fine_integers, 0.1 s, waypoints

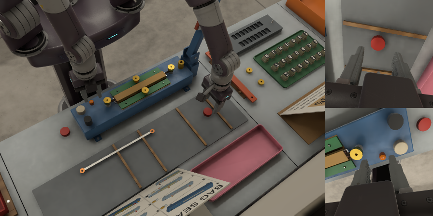R 305 -97 126, 0 -1 -100, -16 -99 1, 36. L 524 248 71, 0 0 -100, 100 0 0, 52. Base. Camera 868 -244 973, -40 32 -86, 56 83 5
30483,-9686,12593,31203,-2543,51,3572,52389,24803,7109,-22227,-22195,90,5172,0,0,0

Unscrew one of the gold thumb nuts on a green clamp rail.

30121,-2096,12604,28689,-12693,97,3572,52948,24489,7968,-22173,-22196,177,5172,-19,15,2
